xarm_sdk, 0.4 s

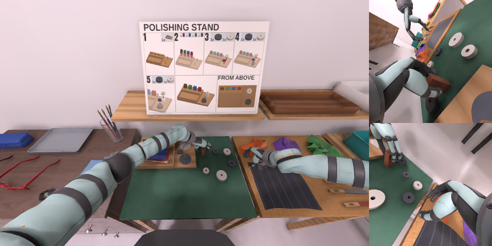R 441 -308 98, 0 15 -99, 100 0 0, 37, tips 12 14 105, 18 64 105, 3 64 105. L 535 -106 49, 15 -22 -96, 10 97 -21, 37, tips 13 -14 105, 18 -64 105, 3 -64 105. Base. Head 0 37. Camera 142 -2 641, 72 0 -70, 0 -100 0
right.set_servo_cartesian([441.0, -308.1, 98.4, 180.0, -8.4, 90.2])
right.set_gripper_position(390)
right.move_thumb(12.4, 14.3, 104.5)
right.move_index(17.9, 63.9, 105.1)
right.move_middle(3.4, 63.9, 105.2)
left.set_servo_cartesian([535.4, -106.1, 49.4, -167.9, 9.8, 176.4])
left.set_gripper_position(386)
left.move_thumb(12.8, -14.5, 104.6)
left.move_index(18.0, -63.5, 105.0)
left.move_middle(3.0, -63.7, 105.1)
base.move(0.0, 0.0, 0.0)
head.move(-0.1, 37.2)

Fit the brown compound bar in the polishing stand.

right.set_servo_cartesian([441.0, -308.0, 98.4, 180.0, -8.4, 90.2])
right.set_gripper_position(395)
right.move_thumb(12.5, 14.4, 104.5)
right.move_index(17.0, 64.4, 105.0)
right.move_middle(3.4, 63.3, 105.1)
left.set_servo_cartesian([535.0, -105.9, 46.5, -168.0, 9.9, 176.5])
left.set_gripper_position(287)
left.move_thumb(12.8, -20.5, 104.6)
left.move_index(18.0, -59.5, 105.0)
left.move_middle(3.0, -58.7, 105.1)
base.move(0.1, 0.0, 0.0)
